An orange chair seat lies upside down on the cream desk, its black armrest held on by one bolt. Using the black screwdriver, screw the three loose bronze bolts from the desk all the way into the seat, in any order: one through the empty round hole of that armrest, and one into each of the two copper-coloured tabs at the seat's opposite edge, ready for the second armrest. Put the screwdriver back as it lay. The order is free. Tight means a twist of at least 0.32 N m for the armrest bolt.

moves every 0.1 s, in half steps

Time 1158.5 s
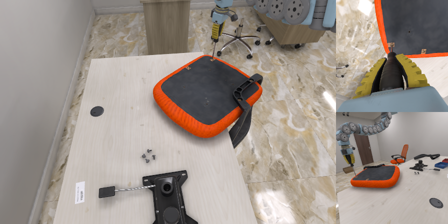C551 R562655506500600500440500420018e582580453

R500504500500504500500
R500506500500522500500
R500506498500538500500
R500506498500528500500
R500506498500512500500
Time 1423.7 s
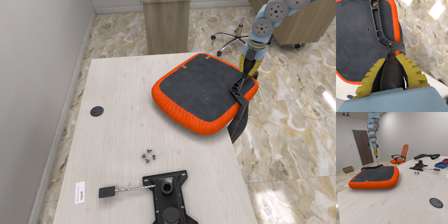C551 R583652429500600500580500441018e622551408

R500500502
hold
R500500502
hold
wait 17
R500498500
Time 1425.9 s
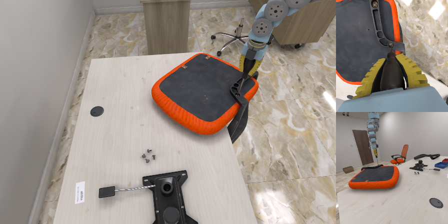C551 R583652429500600500580500441018e622551408

hold
hold
R502502500
hold
hold
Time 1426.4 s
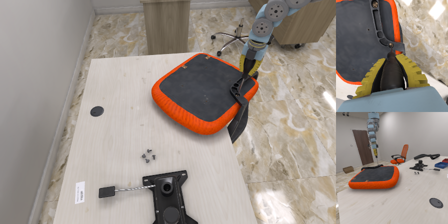C551 R583652429500600500580500441018e622551408

hold
hold
hold
hold
hold
hold
hold
hold
R500500500
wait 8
R500500502
hold
hold
hold
R498500500
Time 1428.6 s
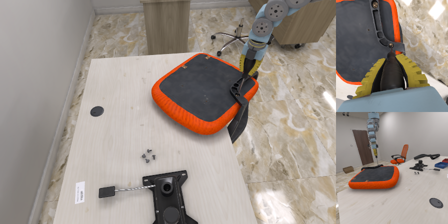C551 R583652429500600500580500441018e622551409

hold
hold
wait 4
R498500498
hold
R500502498
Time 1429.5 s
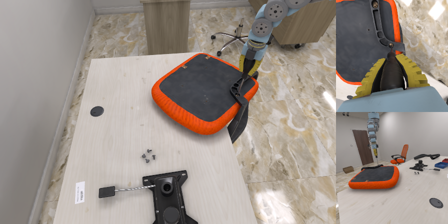C551 R583652429500600500580500440018e622551408

R500502498500496500500
R500502498500478500500
R500502502498466500500
R500502502498494500500
R500500500500532502500
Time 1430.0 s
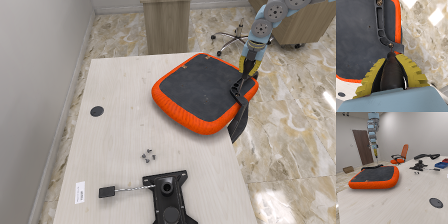C551 R583653429500600500585500447018e623553409

R500498498500548502500
R498498498500544500500
R500500498500508498500
R502500500500472500500
R500500502500472500500
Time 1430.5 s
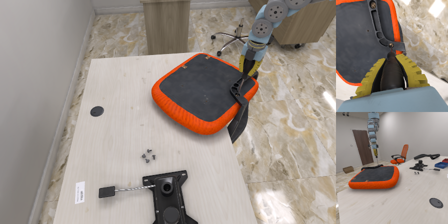C551 R583652429500600501579500439018e622551408

hold
hold
hold
hold
hold
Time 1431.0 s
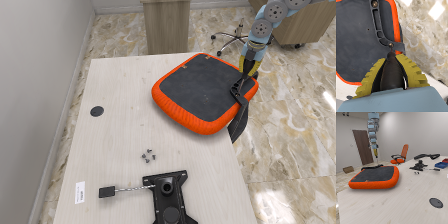C551 R583653429500600500580500441018e622552408

R500500500
R500502500
R496502502
R494500505
R494500505500500502500
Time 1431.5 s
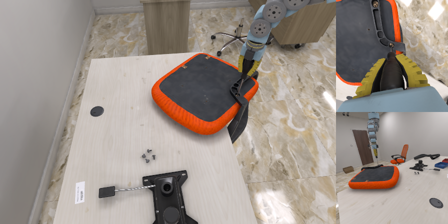C551 R582653429501600500580499441018e622553408

R494500505
hold
hold
hold
R500500502500534502500
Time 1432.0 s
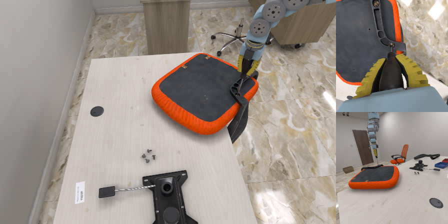C551 R582653430500600500578500438018e622554408

R500500504500570502500
R500500504500580500500
R500500502502580500500
R504500502502580502500
R506500499502582502500
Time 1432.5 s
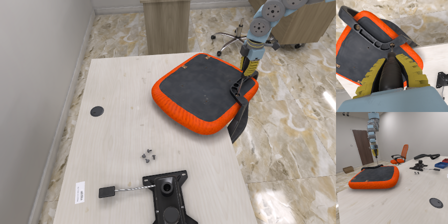C551 R583653430500600499512499401018e621553407

R502500500502582500500
R498500498502574498500
R500500496506544499500
R500500496508514499500
R497500488511502495500
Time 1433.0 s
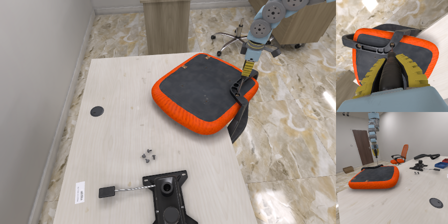C551 R582653430500600502469502405018e619551404

R498502484513500494500
R498502482513500494500
R496500486513500494500
R494500485513500492500
R494500487513500492500
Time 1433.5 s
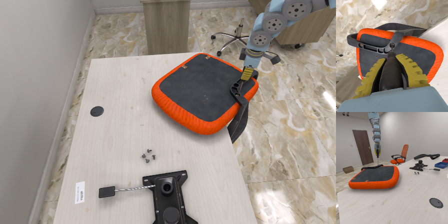C551 R581653424505599515469516406018e614550395

R494502487513500494500
R496502486514500496500
R499502488512500497500
R497500490509500495500
R497502490509500495500
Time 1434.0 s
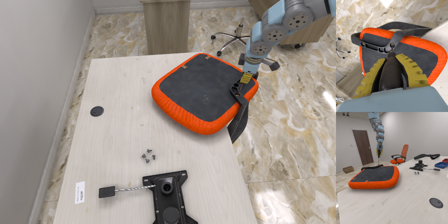C551 R579654421508596525470526408018e611551387

R499502494508500497500
R500502496506500497500
hold
hold
hold
R502500502
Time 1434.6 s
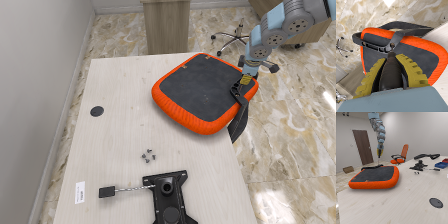C551 R579654420509596528470529409018e610552385

R502500504
R503500506
R503502506
R503502506
hold
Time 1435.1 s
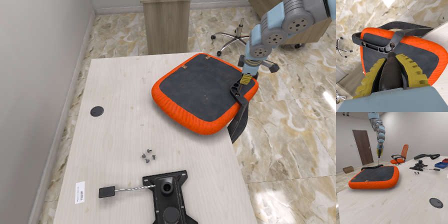C551 R579654420509596527470528409018e610552385

hold
R502500504
hold
R502498504
hold
R502496504
hold
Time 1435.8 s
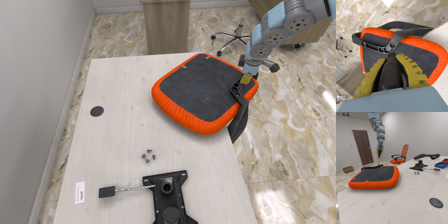C551 R579654420508596527470528409018e611551386

hold
hold
R500496504
hold
R500496504
R502496504
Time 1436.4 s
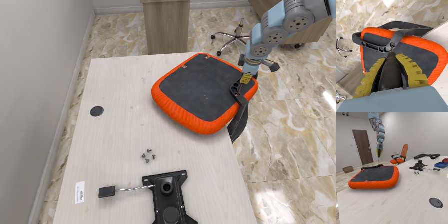C551 R579653420509596527470528409018e611551386

hold
hold
hold
R500496504
hold
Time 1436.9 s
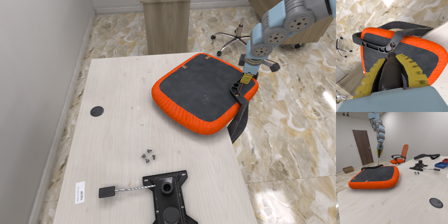C551 R580653420508596527470528409018e611550386

R500494504
hold
R500494504
R500494504
hold
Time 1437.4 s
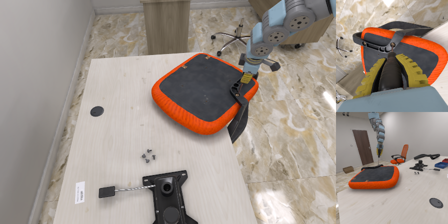C551 R580653420508596527470528409018e611550386

hold
R500496504
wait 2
R500496504
R500494504
R500492504
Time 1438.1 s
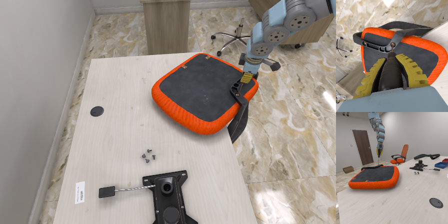C551 R580652420508596527470528409018e611549386

hold
hold
R500496504
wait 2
R500494504
hold
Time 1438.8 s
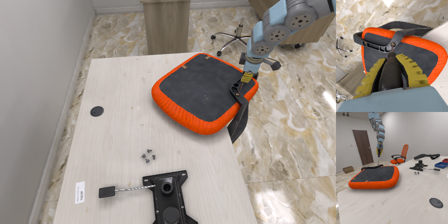C551 R580651420508596527470528409018e611548386

R500494504
R500494504
hold
hold
R496498500
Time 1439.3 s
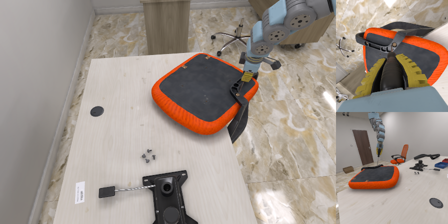C551 R580651421510595528471530409018e610548385

hold
R498498500
hold
hold
R498498498
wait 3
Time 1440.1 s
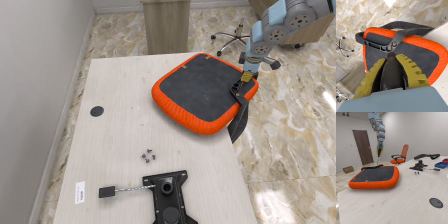C551 R579651421510595528471530409018e610548385

R503494508492478497500
R503490512485454492500
R504488514483446490500
R505490509483446492500
R506492513483446494500
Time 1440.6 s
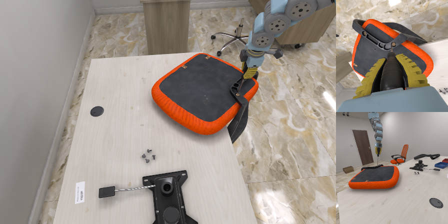C551 R580648423506598520509520402018e613545392

R506494513483446494500
R505496511485446496500
R505498511486444498500
R505500511486444500500
R504500514486444500500
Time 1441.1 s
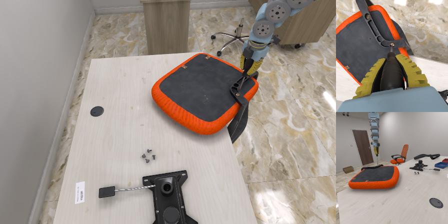C551 R582647427502600508558505419018e617544401

R506500513486444502500
R503500510488444501500
R501498506492444501500
R498496500496450500500
R498496500500470500500
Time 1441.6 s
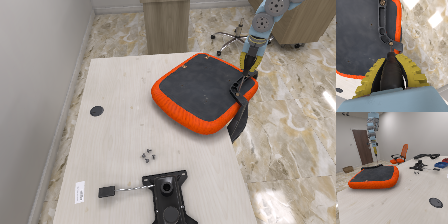C551 R582647429501600500591500459018e620546407

R500498500500490502500
hold
hold
R500504502500496498500
R503510506500492498500
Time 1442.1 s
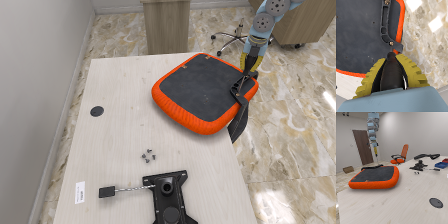C551 R582648429500600500594500465018e621546407

R502510504
R500506500
hold
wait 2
R500500500
hold
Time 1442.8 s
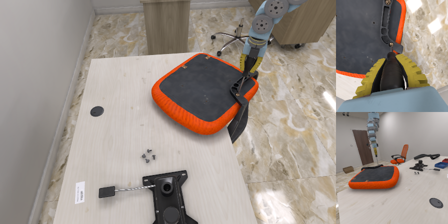C551 R583649429500600500594500467018e621548408

R502502502
hold
hold
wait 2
R500502498
R500504498
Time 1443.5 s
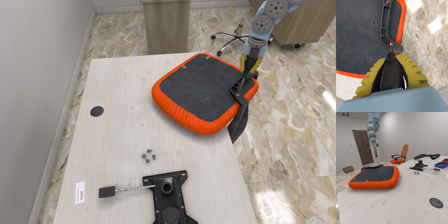C551 R583650429500600500594500467018e621548408

R502506498
hold
R502506500
hold
hold
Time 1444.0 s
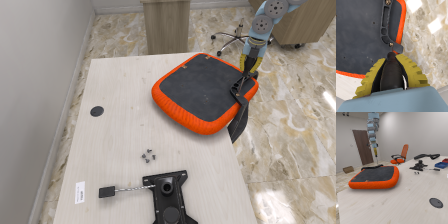C551 R583650429500600500594500467018e621548408

R502502498
R504500498
R502500500
hold
R502502500500500500500
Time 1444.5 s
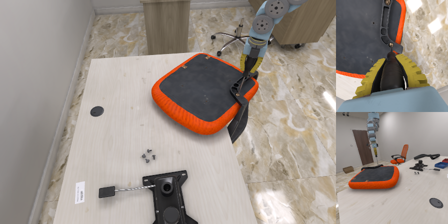C551 R583650429500600500594500467018e621548408

hold
hold
hold
hold
R500500498
hold
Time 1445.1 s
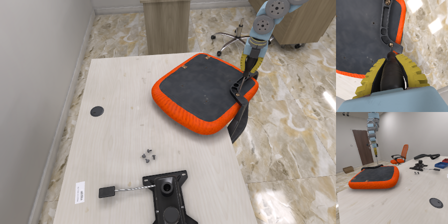C551 R583650429500600500594500467018e621547408

hold
R498502500
R500502498500496500500
R500502498500480500500
R502502500498472500500
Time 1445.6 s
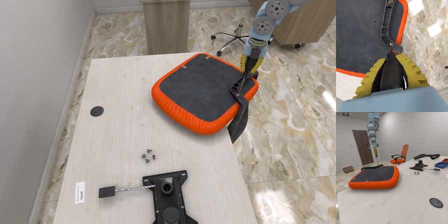C551 R583650429500600501596500473018e621547407

R500502502498514500500
R500500502498558500500
R500500498500530500500
R502500500500482500500
R500500500500478498500
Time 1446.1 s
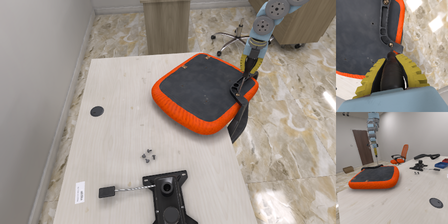C551 R583650429500600500593500463018e621548408

R498498500
R500500498500498500500
R502500500
hold
hold
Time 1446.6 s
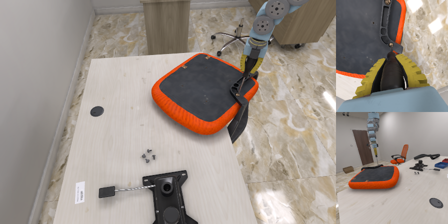C551 R583650429500600500594500467018e621548408

hold
R500502500
R500504500
hold
hold
hold
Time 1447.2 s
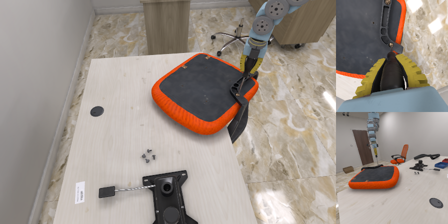C551 R583650429500600500594500467018e621548408

hold
hold
R500502498500508500500
R500502498500548500500
R500502498500592500500
R500502500498612500500
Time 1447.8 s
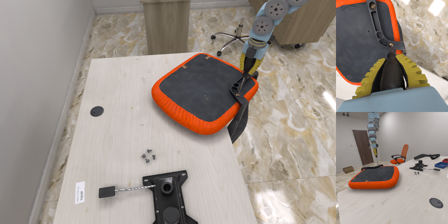C551 R583650429500600500576500435018e620548407

R498502500498616500500
R496502500500616498500
R496502500500616498500
R496502500502616500500
R500502500502610502500
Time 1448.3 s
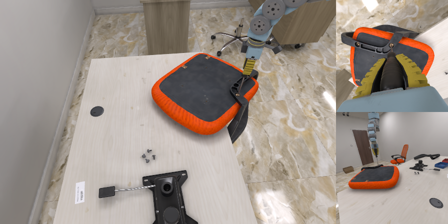C551 R582650429501600500466500406018e619550403

R500502500502582502500e501516474
R498502502500552500500
R498502502500540500500
R496502502502538500500
R498502500502538500500
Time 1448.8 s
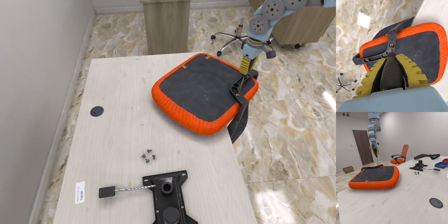C551 R582650429501600500425500434018e619555399

R500502500502542502500
R502502504500568502500
R500502504500596500500
R498502502502606500500
R498502502502608500500
